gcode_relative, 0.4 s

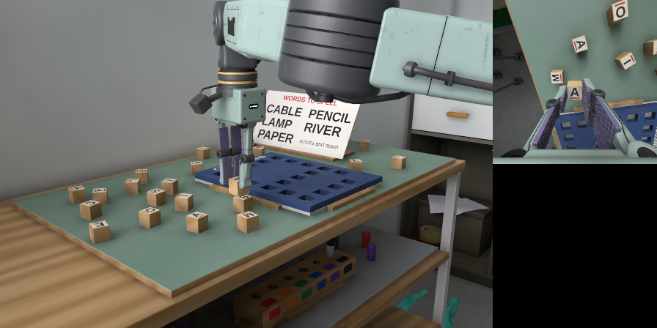R 726 285 95, -1 0 -100, 97 25 -1, 25. Base. Camera -27 574 335, 89 -36 -27, -37 -93 -1

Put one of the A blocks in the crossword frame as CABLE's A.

G91 G1 X54.2 Y-68.6 Z-0.2 A-0.2 B-0.2 C-38.5 S15.5
